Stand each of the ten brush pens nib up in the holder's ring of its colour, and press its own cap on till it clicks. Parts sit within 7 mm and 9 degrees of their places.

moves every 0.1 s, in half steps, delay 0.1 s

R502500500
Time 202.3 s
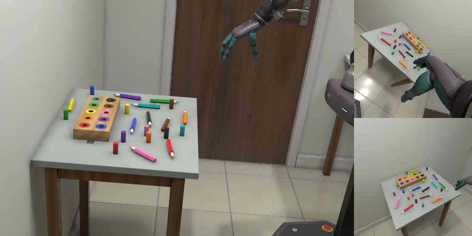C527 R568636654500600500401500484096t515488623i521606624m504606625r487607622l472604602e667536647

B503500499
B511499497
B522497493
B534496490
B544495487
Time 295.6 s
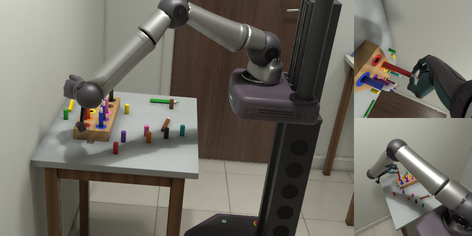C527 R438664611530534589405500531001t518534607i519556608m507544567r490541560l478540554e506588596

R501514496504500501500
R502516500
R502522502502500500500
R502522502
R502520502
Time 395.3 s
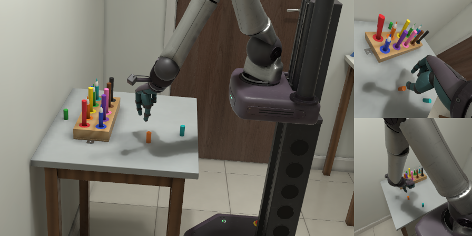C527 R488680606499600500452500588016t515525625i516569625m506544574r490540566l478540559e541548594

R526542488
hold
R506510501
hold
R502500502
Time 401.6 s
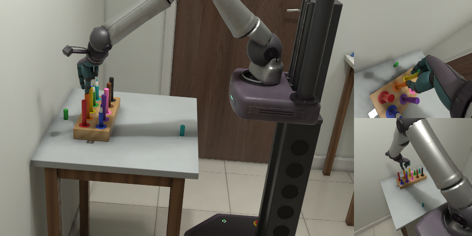C527 R434666626499600500451499587011t515529624i516566626m506543573r490540566l479539559e520560609

Rt500497501m500500502
hold
R505512503
R505500503500500500500
R503490504t499496501
R503480504
R493476507500496500500
R476482516500490500500t500501500
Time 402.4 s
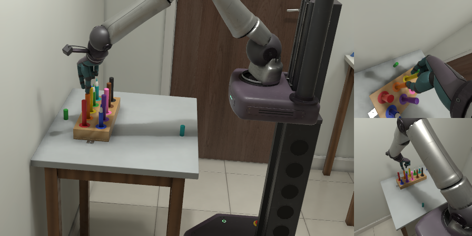C527 R434665626500600500451500587014t515525625i516566626m506543574r490540566l479539559e521559609

R448506530500480500500t500500499i499502500
R420540545500470500500e445552547
R407570551498464500500e430574555
R415594550498468500500
R437602538498476500500
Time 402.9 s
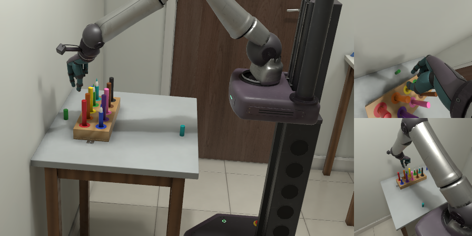C527 R421670633500600500437500578015t515525624i515568626m506543574r490540566l479539559e512568618

R465598522
R485578510500492502500
R497552505
R500528500
R502512502500500500500
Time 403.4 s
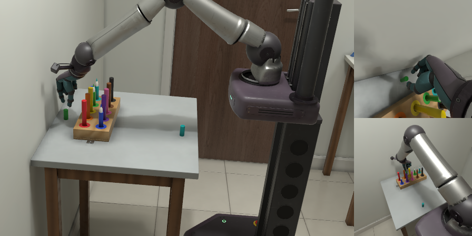C527 R415686637500600499431501572015t515525624i515568626m506543574r490540566l479539559e505578619

R502504502
hold
hold
hold
R502512500
R502526498500500502500t501504501i501493500
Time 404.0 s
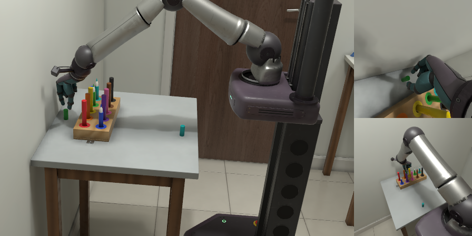C527 R415688637500600499431501572015t515525624i515568626m506543574r490540566l479539559e505579618

R502536498
R502536500t500504500i500493499
R502524500t500506500i501493500
hold
Rt500505500i500499500
